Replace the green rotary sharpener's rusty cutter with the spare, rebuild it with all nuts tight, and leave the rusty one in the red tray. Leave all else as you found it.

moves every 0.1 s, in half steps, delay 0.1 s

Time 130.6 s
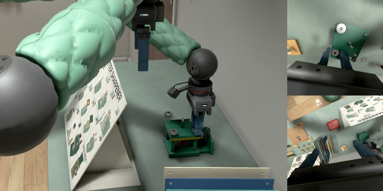C528 R501604489500600500492500600110e458568371 L543690555500600500495500600032e446597630

L498496501500616500500
L498496501502614501500e510512482
L498498501502612501500
L498496499500614500500e512512481
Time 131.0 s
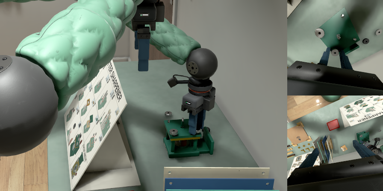C528 R501604489500600500492500600110e458568371 L543690555500600501569500572032e446597630

L498498499500614500500
L498496499500616500500e512510481
L496498499500614500500
L498496499500616500500e512510481
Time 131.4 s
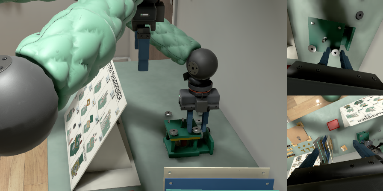C528 R501604489500600500492500600110e458568371 L543690555500600500600500510032e446598630

L498498501500616500500
L498496499500618500500e512512481
L496498501500614500500
L498496499500616500500e510512482
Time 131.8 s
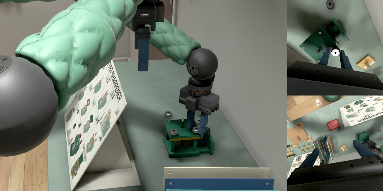C528 R501604489500600500492500600110e458568371 L543690555500600500575500434032e446598630

L498496501500614500500
L498496499500616500500e510510482
L496500499500596500486
L499496498500552500500
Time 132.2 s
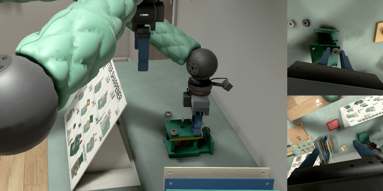C528 R501604489500600500492500600110e458567371 L543690555500600500494500400032e446598630

hold
hold
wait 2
L498496499501500498492
hold
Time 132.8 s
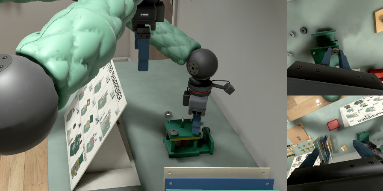C528 R501604489500600500492500600110e458567371 L543690555500600500480500402023e446598630

hold
L498496499500454500500e512508481
L498496499500408500500
L498496499500386500500e512510481
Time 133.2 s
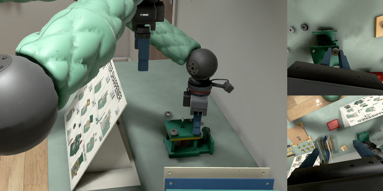C528 R501604489500600500492500600110e458567371 L543690555500600500501500400023e446598630

L498496499500386500500
L498496501501382498500e509510484
L498496501501382498500
L498496501500386500500e512508481
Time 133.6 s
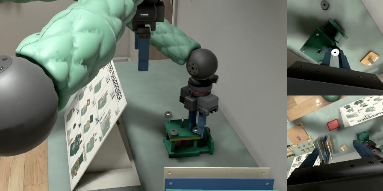C528 R501604489500600500492500600110e458568371 L543690555500600500566500425023e446598630

L498496501500384500500
L498496501500386500500
L498496501500386500500e510510482
L498496501500384500500
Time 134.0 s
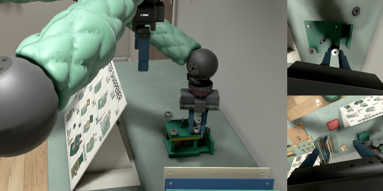C528 R501604489500600500492500600110e458568371 L544690555500600500600500507023e446598630

L496496501500384500500e512506481
L495496503500384500500
L495496503500386500500
L495496503502384501500e510510482
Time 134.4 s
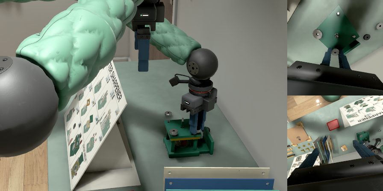C528 R501604489500600500492500600110e458568371 L544690555500600500563500578023e446597630

L496496501500384500500
L496496501500384500500e510506482
L496496501500384500500
L494496500500386500500e512508481
